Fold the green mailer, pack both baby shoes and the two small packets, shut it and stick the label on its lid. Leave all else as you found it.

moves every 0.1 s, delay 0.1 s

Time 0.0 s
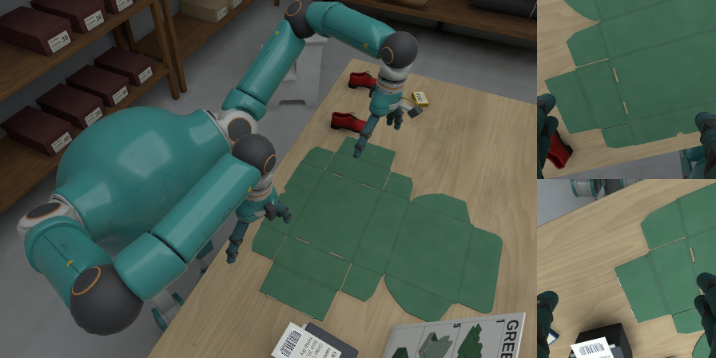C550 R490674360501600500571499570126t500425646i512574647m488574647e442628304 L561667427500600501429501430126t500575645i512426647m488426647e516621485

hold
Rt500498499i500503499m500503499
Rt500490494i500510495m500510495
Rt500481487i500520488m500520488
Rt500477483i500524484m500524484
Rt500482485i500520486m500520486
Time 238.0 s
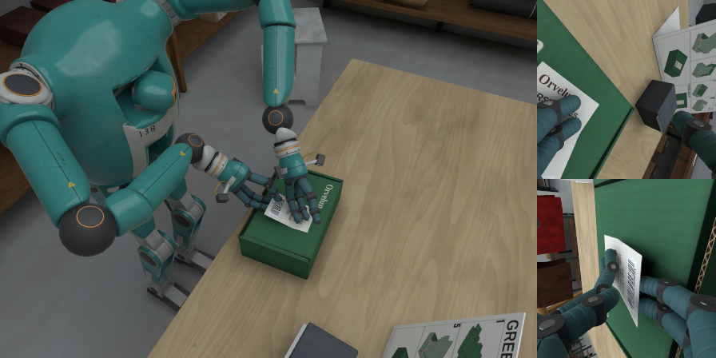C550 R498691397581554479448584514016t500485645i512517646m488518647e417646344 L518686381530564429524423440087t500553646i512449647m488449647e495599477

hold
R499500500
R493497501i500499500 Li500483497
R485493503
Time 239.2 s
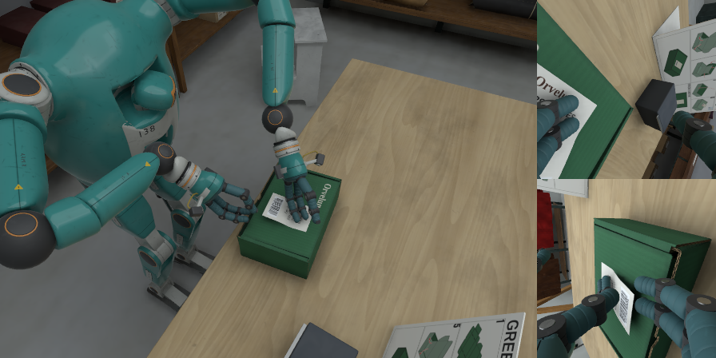C550 R485686384576564490436577507014t500485645i512515647m488515647e398630331 L518686381529564429524424440089t500553646i512447646m488447646e495599477

R516504491501486513500
R515504491502486512500 Lm500490499
R513510493502488510500
R511516495501491508500
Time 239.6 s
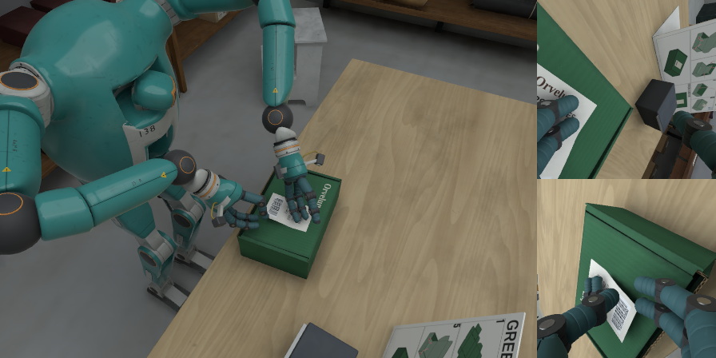C550 R491688381564577505424564493014t500485645i512515647m488515647e401621332 L518686381529564429524424440089t500553646i512447646m488447646e495599477

R506518497500494505500 Lm500490500
R502516498500498502500 L499511502i500485499
R500511499 L489510507m500491500
L477509512
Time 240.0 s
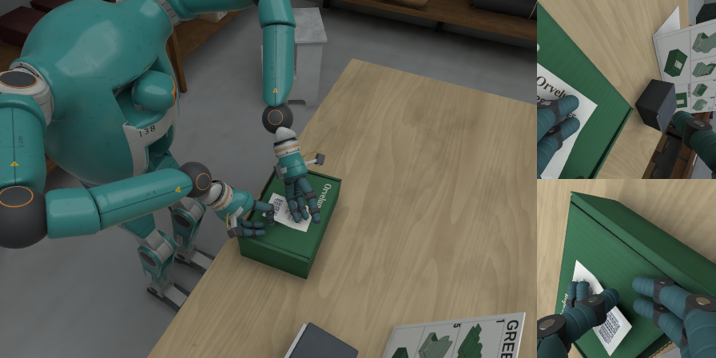C550 R493694380559580510421559487010t500485645i512511645m488512645e403622333 L518686382530564429524423440088t500553646i512448647m488448647e496598478

Ri500505503m500505502 L470509515
Ri500506503m500506502 L469508516
Ri500507504m500507503 L475503515i500484497m500488498
Ri500508503m500508503 L486496512i500484497
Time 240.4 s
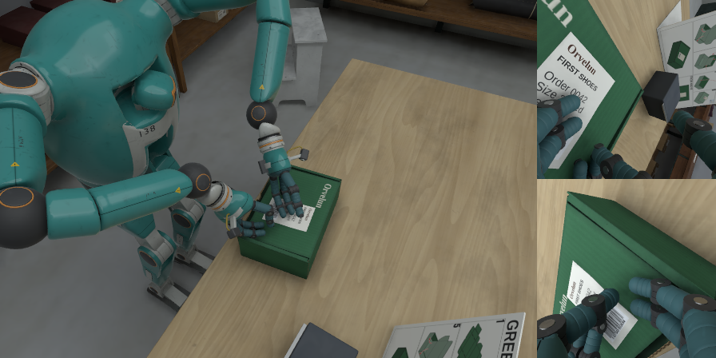C550 R493694380558581510420559487009t500485645i512510645m488511645e403622333 L506686387530564429523423441088t500553646i512448648m488448648e496597481

Ri500509504 L510493504m500491498
Ri500510504m500509504 L533494495i500491498m500498499
Ri500511504m500510504 L543499488i500498499m500507501
Ri500511504 L540505487i500509501m500509501
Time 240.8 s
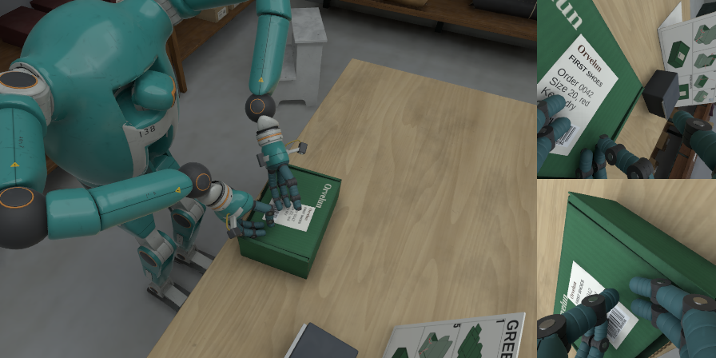C550 R493694380559580509421559487010t500485645i512512646m488512646e403621333 L513683387529564429524423441100t500553646i512434645m488439646e497596482

Ri500511503m500510503 L524511487i500512502
Ri500511503m500510503 L507516486i500511501m500504500
Ri500511503m500510503 L493513482i500507501
Ri500511503m500510503 L483508481
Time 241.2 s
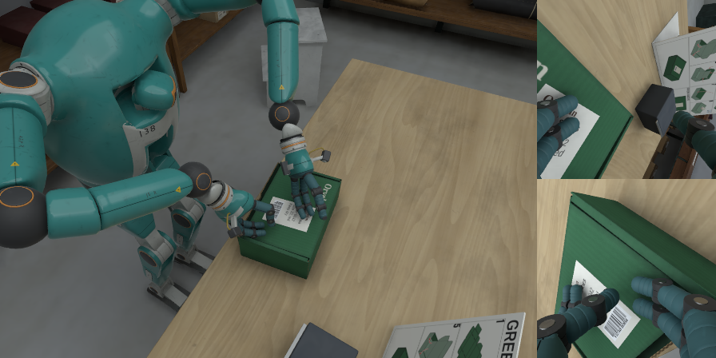C550 R493694380559580509421560487012t500485645i512513646m488514646e403621333 L521687382529564429524423440086t500554646i512451646m488451646e496600477

Ri500512503m500510503 L475506491m500496500
L473505505i500496500m500494500
Rm500511503 L482504518i500494500m500493500
L493504526i500492500m500491500
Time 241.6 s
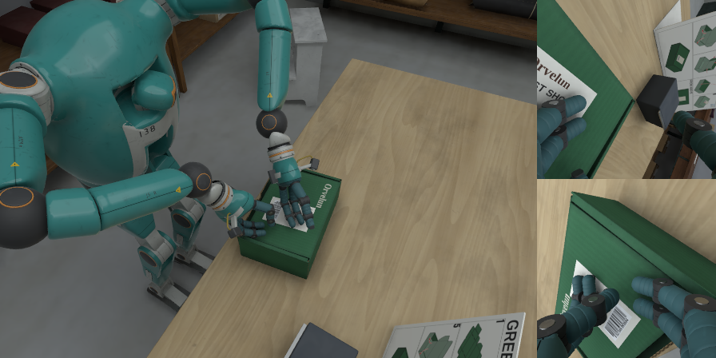C550 R493694380559580510421560487012t500485645i512513646m488514646e403621333 L512687380529564429524423440083t500554646i512454647m488453647e495599476

Ri500513504 L495504527i500492500m500490500
Rm500512503 L489504524i500491500m500490500
L480504516i500490499m500489499
Ri500513503 L474504506i500490499m500489499
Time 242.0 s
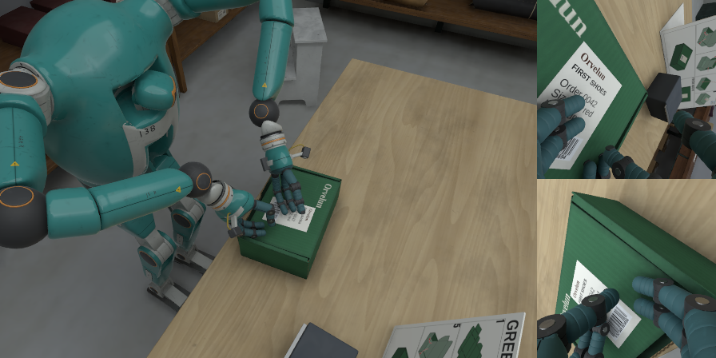C550 R493693380559580510421560487012t500485645i512514646m488514646e403621333 L508687390530564429524423441084t500554646i512453647m488452647e498598484

L475504491i500489499m500488499
Ri500514503 L480505481i500489499
L488505484i500490499m500489499
L494506493i500490499
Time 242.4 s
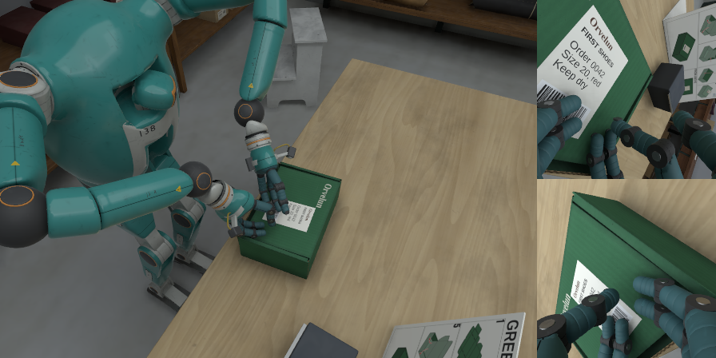C550 R493693380559580509421560487013t500485645i512514646m488515646e403621333 L500687386530564429524423440087t500553646i512449647m488449647e495597477

Ri500514504 L497506498m500490499
Li500491499
R498508500t500495500i500519503m500517503 L497504499
R499500500t500486501i500529502m500527502 L497494499
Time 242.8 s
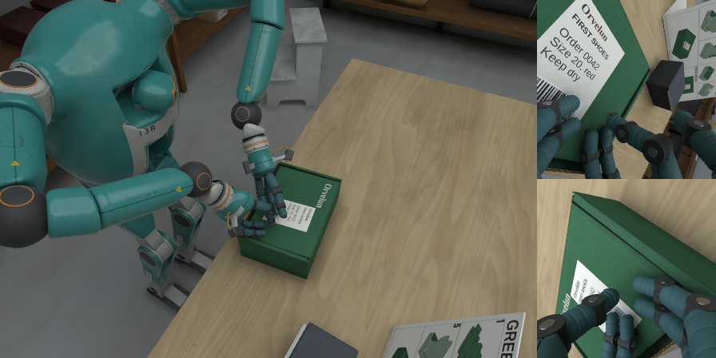C550 R493693380559580509421560487013t500484645i512515646m488515646e403621333 L500687385530565430524424440088t500553646i512448646m488448647e495596477

R498490499i500531501m500529501 L499482500
R496483496i500528500m500526500 L504470508i500497500m500496500
R495477493t500497500i500519499m500517499 L508466518i500505501m500505501
R494474487i500497499m500495499 L513475529i500507501m500508501
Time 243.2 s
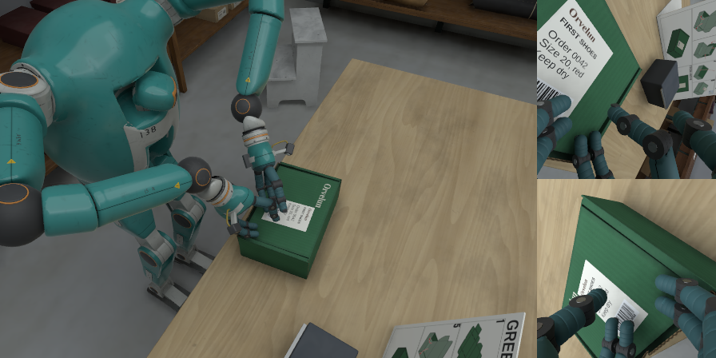C550 R493687379558581509420559487054t500471646i512543648m488542648e400616332 L501677387529564429524423440096t500553646i512441646m488440646e493586483

R491477481i500485500m500486500e480480497 L518486536
R488485474i500483500m500485500 L521493540m500504500
R486490470 L521494540i500502500
R485493468m500495499 L520496540
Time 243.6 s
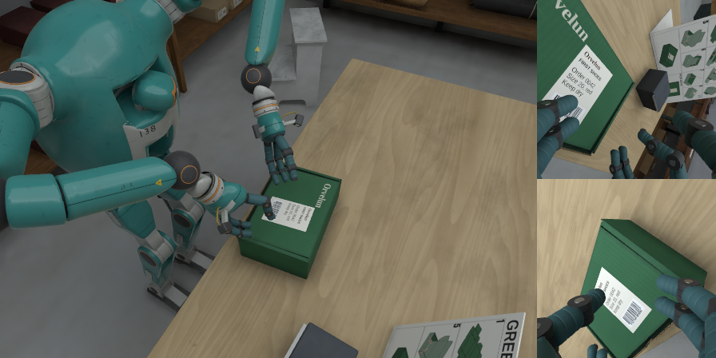C550 R489678370559581509420559487043t500471646i512532647m488531647e390610330 L508671404529564429524423441089t500553646i512447647m488447647e496582502

R485493468 L520494540
R485494468 L521494540
R486494470 L519495537
R491497482 L512498523
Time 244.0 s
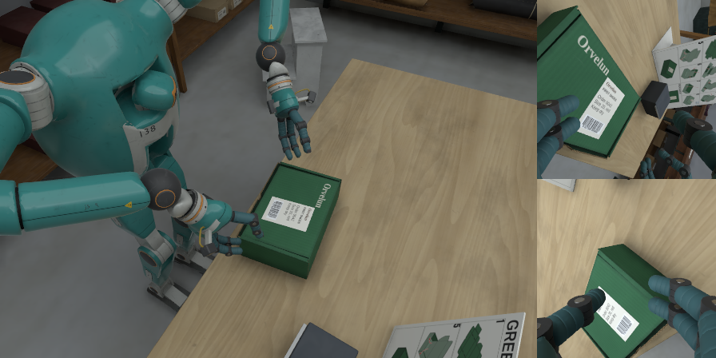C550 R483674355559580509421559487040t500471646i512529647m488528646e379608328 L516668421529564429524423441089t500553646i512448647m488447647e494581520

R497500494
hold
hold
L500501500
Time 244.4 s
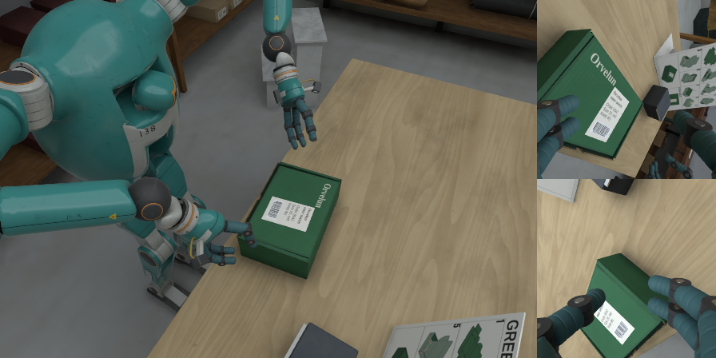C550 R482674352559581509420559487040t500471646i512529647m488528646e378607328 L517667425529564429524423441089t500553646i512448647m488447647e494581522

hold
R500502501
hold
R500502500
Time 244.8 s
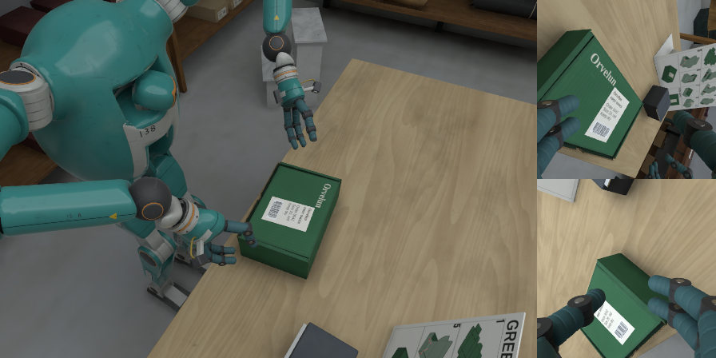C550 R482674353558581509420559487040t500471646i512529647m488528646e378608328 L517667425529564429524423441089t500553646i512448647m488447647e494581522

hold
hold
hold
hold
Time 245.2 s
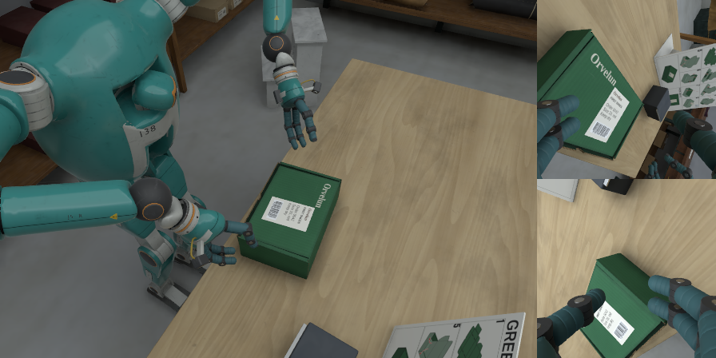C550 R482674352558581509420559487040t500471646i512529647m488528646e378608328 L517667425529564429525423441089t500553646i512448647m488447647e494581522

hold
hold
hold
hold
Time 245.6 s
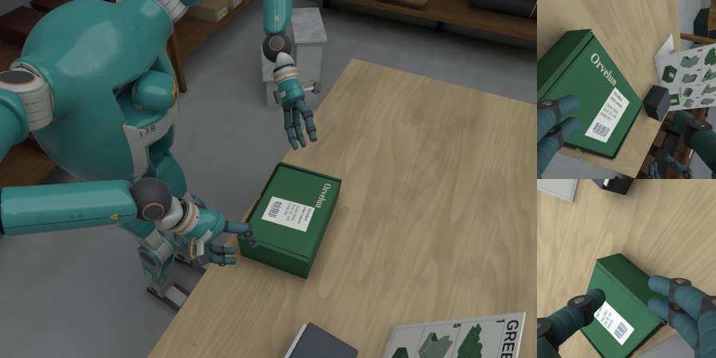C550 R482674352558581509420559487040t500471646i512529647m488528646e378608328 L517667425529564429525423441089t500553646i512448647m488447647e494581522

done
